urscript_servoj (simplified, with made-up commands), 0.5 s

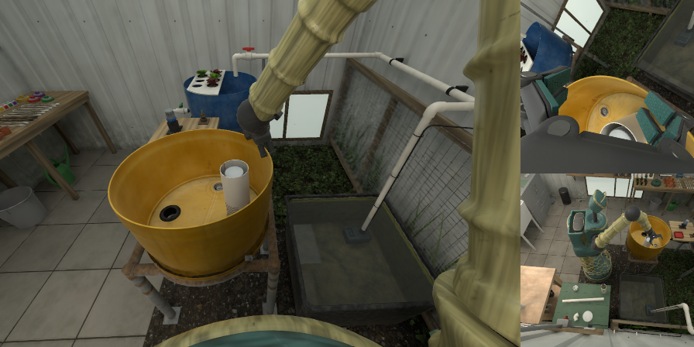R joints 150 4 21 118 76 35 7, 780 -120 1091, 67 -22 -71, -74 -21 -64, 112. Torso joints 639. Base. Head -9 41. Camera 134 -13 1495, 74 -11 -66, -15 -99 0
servoj([2.6170, 0.0627, 0.3688, 2.0571, 1.3335, 0.6084, 0.1247])
rq_move(0)
set_torso([0.639])
set_base([0.000, 0.000, 0.0000])
set_head([-0.1499, 0.7205])

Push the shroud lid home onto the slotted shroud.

servoj([2.6168, 0.0651, 0.3668, 2.0582, 1.3297, 0.6077, 0.1259])
set_base([0.000, 0.000, -0.1261])
set_head([-0.1484, 0.7208])
